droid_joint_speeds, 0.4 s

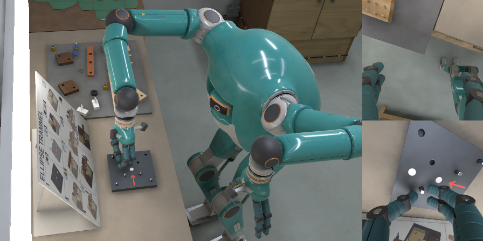R joints 126 41 -91 94 95 -64 -18, 527 45 35, 15 19 -97, -15 97 17, 14, tips 0 -17 144, 12 16 147, -12 14 146. L joints 68 133 -30 106 -53 95 -78, 353 463 238, 0 0 -100, 0 -100 0, 126, tips 0 75 145, 12 -74 147, -12 -74 147. Torso joints 375. Base. Camera 930 986 1339, -37 -57 -73, -89 46 9

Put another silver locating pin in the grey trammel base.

[0.04, 0.03, 0.04, 0.01, 0.05, -0.06, -0.01, 0.84, 0.000, -0.005, 0.003, 0.000, 0.000, 0.000, 0.000, 0.000, 0.000, 0.00, 0.00, 0.00, 0.00, 0.00, 0.00, 0.00, 0.00, 0.000, 0.000, 0.000, 0.000, 0.000, 0.000, 0.000, 0.000, 0.000, 0.000, 0.000, 0.000, 0.000]
